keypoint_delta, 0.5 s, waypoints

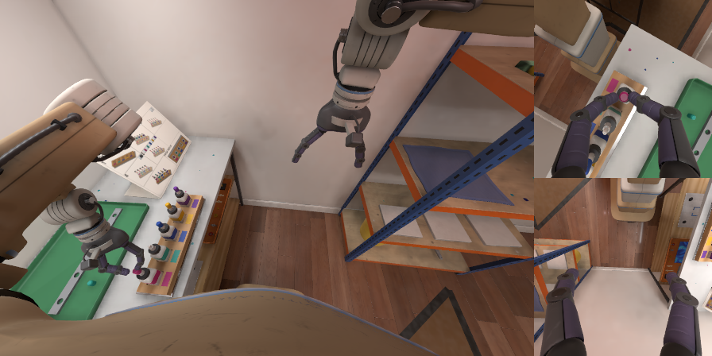R 143 309 293, 0 100 0, -99 0 11, 126, tips 0 -74 146, 0 74 147. L -389 562 109, 17 92 -34, -90 1 -43, 13, tips 0 16 146, 0 -14 147. Base. Camera 1590, 0 79 61, 100 0 0

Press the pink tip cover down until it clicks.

R499500499499500501499499501i500500500 L519493457470518587447518576t500491501i500510500 B500500500
